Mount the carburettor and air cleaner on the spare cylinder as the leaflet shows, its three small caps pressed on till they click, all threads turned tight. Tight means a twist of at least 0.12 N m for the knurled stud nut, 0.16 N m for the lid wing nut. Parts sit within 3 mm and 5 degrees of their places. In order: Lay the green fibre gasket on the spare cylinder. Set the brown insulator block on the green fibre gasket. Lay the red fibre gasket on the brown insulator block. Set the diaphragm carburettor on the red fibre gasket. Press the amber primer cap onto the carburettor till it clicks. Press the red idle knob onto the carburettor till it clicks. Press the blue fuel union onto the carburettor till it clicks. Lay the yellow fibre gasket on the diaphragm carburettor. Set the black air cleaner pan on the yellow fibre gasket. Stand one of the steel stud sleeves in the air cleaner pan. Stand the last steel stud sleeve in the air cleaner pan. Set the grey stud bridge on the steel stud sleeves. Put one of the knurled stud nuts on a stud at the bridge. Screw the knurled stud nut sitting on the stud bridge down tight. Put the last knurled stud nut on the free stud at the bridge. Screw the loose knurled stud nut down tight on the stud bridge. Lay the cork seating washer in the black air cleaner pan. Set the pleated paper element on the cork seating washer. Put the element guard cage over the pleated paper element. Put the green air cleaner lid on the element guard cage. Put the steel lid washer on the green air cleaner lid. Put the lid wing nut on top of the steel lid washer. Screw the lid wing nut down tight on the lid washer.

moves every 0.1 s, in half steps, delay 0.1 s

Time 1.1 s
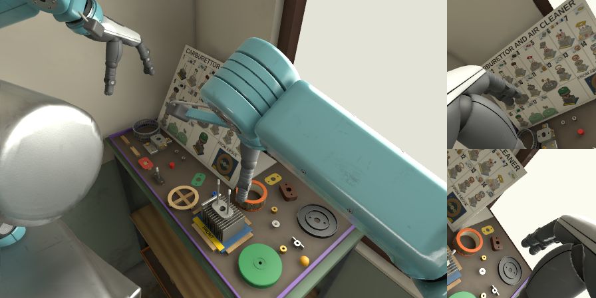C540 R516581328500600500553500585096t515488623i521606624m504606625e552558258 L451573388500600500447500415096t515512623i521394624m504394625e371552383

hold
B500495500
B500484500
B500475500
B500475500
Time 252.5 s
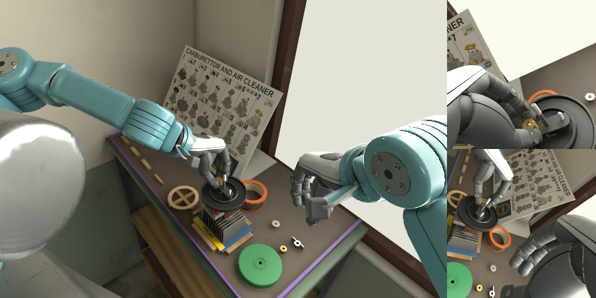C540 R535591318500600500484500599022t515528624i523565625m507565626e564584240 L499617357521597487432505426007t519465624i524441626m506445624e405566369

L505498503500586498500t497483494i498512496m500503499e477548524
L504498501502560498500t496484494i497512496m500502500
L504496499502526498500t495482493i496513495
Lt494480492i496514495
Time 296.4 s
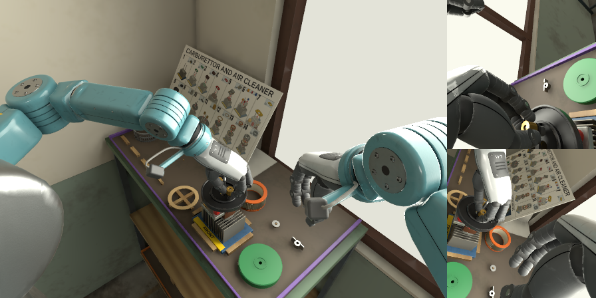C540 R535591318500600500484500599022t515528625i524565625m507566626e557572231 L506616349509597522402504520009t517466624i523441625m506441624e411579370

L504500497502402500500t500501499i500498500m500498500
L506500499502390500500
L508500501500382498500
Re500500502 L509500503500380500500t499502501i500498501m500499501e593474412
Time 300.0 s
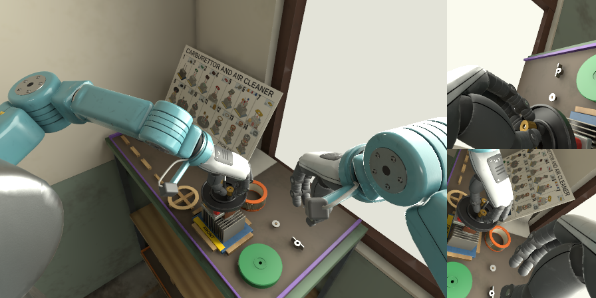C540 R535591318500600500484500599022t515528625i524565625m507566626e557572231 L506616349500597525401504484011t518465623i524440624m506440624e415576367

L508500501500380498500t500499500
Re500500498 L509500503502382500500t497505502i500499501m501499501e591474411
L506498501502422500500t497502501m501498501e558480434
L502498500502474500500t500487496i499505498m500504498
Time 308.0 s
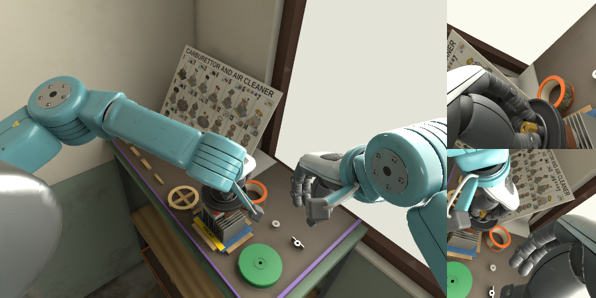C540 R535591318500600500484500599022t515528625i524565625m507566626e557572231 L507616349483597518443505418013t515468624i524441625m506441625e435570350

L491500497498616500500t502481493i498507497m500508496
L494500501500618500500t501483494
L496498503500610500500t501484494i499508497m500509496e425534552
L498498502498600498500t500486495i499507498m499508497
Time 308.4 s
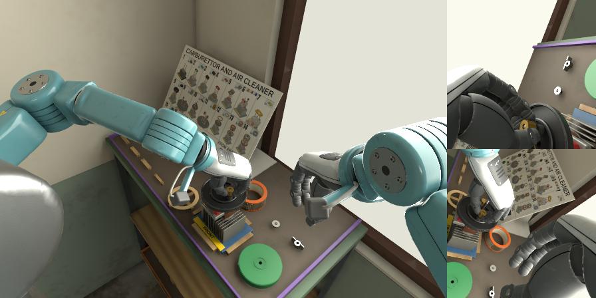C540 R535591318500600500484500599022t515528625i524565625m507566626e557572231 L506616349501597525401504487007t517463623i523441624m506442624e418575365

L500498502498566498500t500494498i499503499m500504499
Lt499500500i499499500m500500499
L504502499500476500500t499501500i500499500m500498500
L504502497500434500500t498502500i500498500e528482483
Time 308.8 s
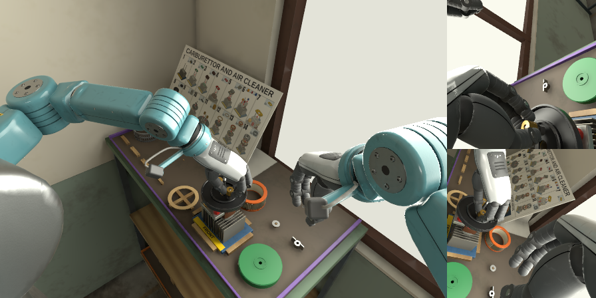C540 R535591318500600500484500599022t515528625i524565625m507566626e557572231 L506616349510597523403505523008t518464624i523440625m506442625e411580370

L504502497500408500500m500498500
L506500499500392498500
L508498501500382498500
L508498501500380500500e596466414
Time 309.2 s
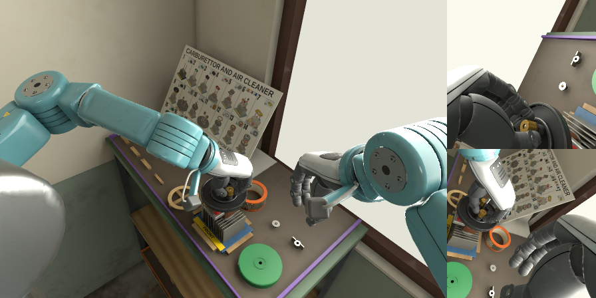C540 R535591318500600500484500599022t515528625i524565625m507566626e557572231 L506616349493597523411505454013t516466624i523439625m506439625e421574364

L506500501502398502500t499502501i501502501m500502501e578472415
L502498500504446499500t499495499i500501500m500502499
L500500500502504500500t501484495i499506498m500507497
L496500499500562500500t502476491i498510496m499511495
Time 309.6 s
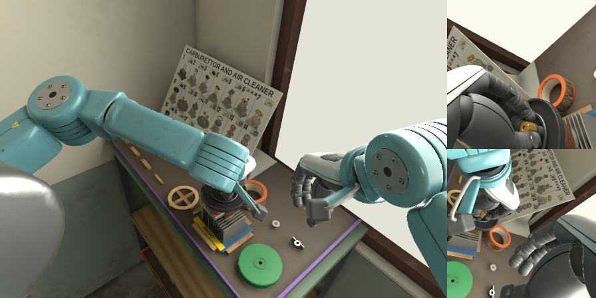C540 R535591317500600500484500599022t515528625i524565625m507566626e557572231 L507616349482597517449505414011t516466624i523440625m506440625e436569349

L492500499500600500500t501483494i499506498m500507497
L492500501498616500500t501481493i499506498m500509496
L494500501498618500500t499483494e414536568
L496500503500610500500t499485494m499507496e427532550
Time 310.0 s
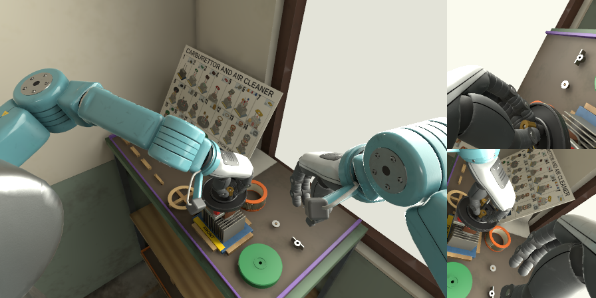C540 R535591318500600500484500599022t515528625i524565625m507566626e557572231 L506616349497597524405504469006t518463623i523442624m506442624e422573362

L498500502500598498500t498488495i499506498m499506497
L502498502500564498500t499495498i500502499m500503499
L504500501500522498500t500501500i500499500m501500500
L504502499500472500500m501499500e509494494
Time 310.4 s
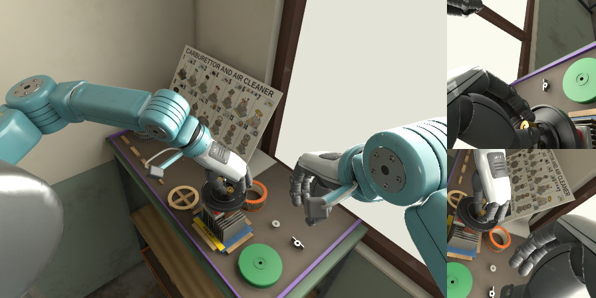C540 R535591318500600500484500599022t515528625i524565625m507566626e557572231 L506616349511597522403505525007t519464623i523441624m506442625e411580370

L502502500500430500500t499501500i500498500m500498500e531480481
L504502497500404500500i500498500m500498500
L506500499500390500500
L508500501500382498500
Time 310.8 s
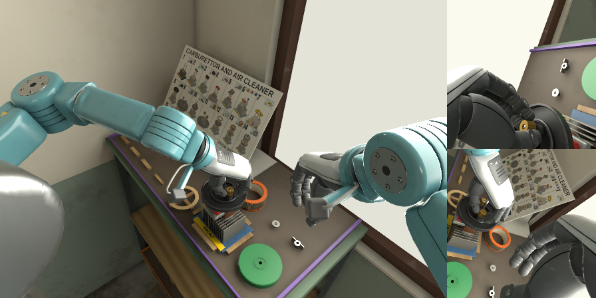C540 R535591318500600500484500599022t515528625i524565625m507566626e557572231 L506616349497597524404504472012t518466623i523439624m506439625e417576366

L509498503502380498500i500501500e594468414
Re499498496 L506500501502404500500t498502501i501502501m500502501e575476421
L504498499502452500500t498502501
L500500500500510500500t498496499i500499500m500502499
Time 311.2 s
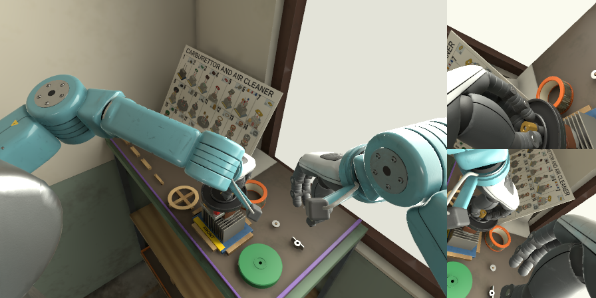C540 R535591317500600500484500599022t515528625i524565625m507566626e557572231 L507616349482597517449505414013t517468624i524440625m506440625e435570351

L494500499500568500500t501482494i498507497m499508496
L491500497500604500500t503472489i498512496m499513494e415506576
L492500499500616500500t502476491i498510497m499511495
L494500501500616500500t500479492
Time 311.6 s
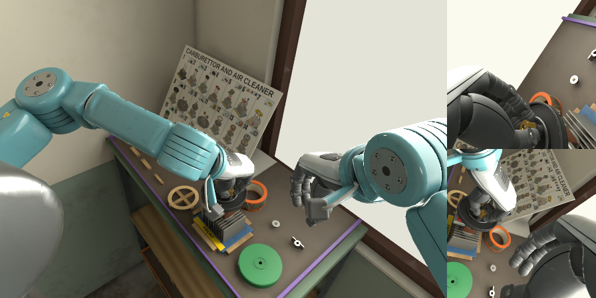C540 R535591318500600500484500599022t515528625i524565625m507566626e557572231 L506616349492597524413505451006t518463623i524442625m506443624e426570358

L496500503500608500500t498483494i498508497m500508496e431538549
L499500504500596500500t498488496i499505498m500506498
L502500502498560498500t499495498i500502499m500502499
L504500501498516498500t500500499i501500500m500500499
